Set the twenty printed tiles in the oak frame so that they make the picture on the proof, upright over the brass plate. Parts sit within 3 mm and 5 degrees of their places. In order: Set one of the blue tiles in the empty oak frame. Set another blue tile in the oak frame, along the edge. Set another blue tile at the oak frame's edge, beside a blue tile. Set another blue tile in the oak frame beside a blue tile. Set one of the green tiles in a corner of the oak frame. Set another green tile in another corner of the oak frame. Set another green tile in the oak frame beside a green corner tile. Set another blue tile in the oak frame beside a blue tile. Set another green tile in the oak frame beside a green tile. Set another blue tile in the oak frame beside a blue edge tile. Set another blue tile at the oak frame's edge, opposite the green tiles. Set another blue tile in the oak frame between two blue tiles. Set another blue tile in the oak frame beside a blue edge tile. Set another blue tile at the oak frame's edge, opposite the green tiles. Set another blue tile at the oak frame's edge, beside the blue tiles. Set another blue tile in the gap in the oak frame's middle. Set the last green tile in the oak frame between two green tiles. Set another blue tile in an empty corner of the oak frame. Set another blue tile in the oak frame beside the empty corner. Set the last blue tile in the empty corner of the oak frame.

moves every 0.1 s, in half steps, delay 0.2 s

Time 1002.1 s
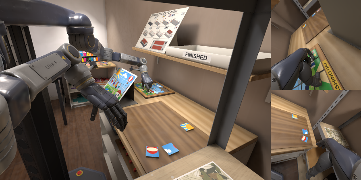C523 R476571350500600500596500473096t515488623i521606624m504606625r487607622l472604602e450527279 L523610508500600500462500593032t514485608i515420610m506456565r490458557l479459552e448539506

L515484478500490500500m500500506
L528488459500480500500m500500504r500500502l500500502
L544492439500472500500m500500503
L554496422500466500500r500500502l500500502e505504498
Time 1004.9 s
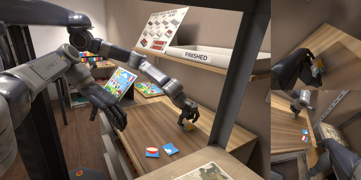C523 R476571350500600500596500473096t515488623i521606624m504606625r487607622l472604602e450527279 L566607393500600500408500460036t515488612i515418613m506456574r490460566l479461560e502538449

L497500501
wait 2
L499500502
L497508501
L498514499
L498518499
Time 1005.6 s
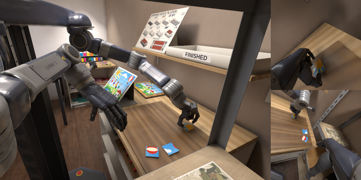C523 R476571350500600500596500473096t515488623i521606624m504606625r487607622l472604602e450527279 L566607393500600500408500460036t515488612i515418613m506456574r490460566l479461560e502538449

L498516499498502499500
L498512499
L497506501
hold
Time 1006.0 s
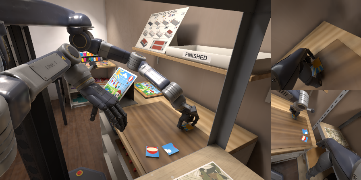C523 R476571350500600500596500473096t515488623i521606624m504606625r487607622l472604602e450527279 L566611393500600500408500461036t515488612i515418613m506456574r490460566l479461560e501540448

hold
Lt501496495i501504495
Li501505495
Lt501496496i501505496
Lt500496498i500504499
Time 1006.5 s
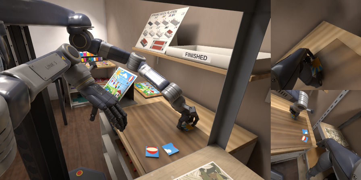C523 R476571350500600500596500473096t515488623i521606624m504606625r487607622l472604602e450527279 L566612393500600500408500461034t515487611i515419612m506456574r490460566l479461560e501541448

Lt500499500i500501500l500500499
Lt500497500i500503499m500500497r500500497l500500498
Ll501500497
L500496500t500495499i501505499m500500497r500500497
L500488500m500500497r500500497l501499497
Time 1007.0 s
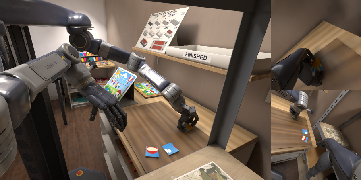C523 R476571350500600500596500473096t515488623i521606624m504606625r487607622l472604602e450527279 L566612393500600500408500461029t516483607i516423608m506456573r490460565l479461559e501541448

L497476501m500500497r500500497e506486500
L497470501m500500497r500500497l500500498e507482505
L497476503500508500500m500500497r500499497l500500498
L495486502500518500500
